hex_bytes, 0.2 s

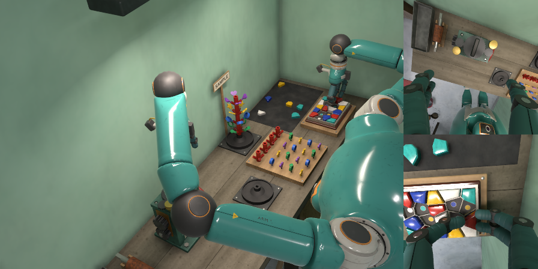R 387 1029 1396, 0 100 0, 58 0 81, 16, tips 0 -18 130, 12 15 131, -12 15 131. L -144 773 842, 0 100 0, 34 0 94, 126, tips 0 75 145, 12 -74 147, -12 -74 147. Base. Camera 1080, -8 63 77, 99 13 0

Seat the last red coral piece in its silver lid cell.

7FA8038527EF80A7F0FDA800800800800800800800800800800800800800800800000800800800800800800800800800800800800
